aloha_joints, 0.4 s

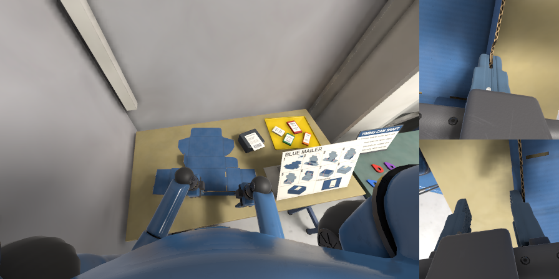R joints 2 -25 119 14 -93 -86, 282 -169 933, 3 25 -97, 100 -10 0, 50. L joints -29 -8 106 13 -92 -65, 339 13 934, -2 -24 -97, -99 10 -1, 2. Torso joints 845. Base. Head -6 56. Camera 99 -7 1759, 56 -6 -83, -10 -99 0
[-0.514, -0.148, 1.854, 0.218, -1.598, -1.142, 0.03, 0.039, -0.445, 2.080, 0.250, -1.615, -1.498, 0.53, 0.845, 0.000, 0.000, 0.000, -0.105, 0.977]

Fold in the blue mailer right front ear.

[-0.512, -0.147, 1.852, 0.221, -1.603, -1.140, 0.00, -0.070, -0.302, 1.983, 0.238, -1.638, -1.383, 0.53, 0.845, 0.000, 0.000, 0.000, -0.103, 0.977]
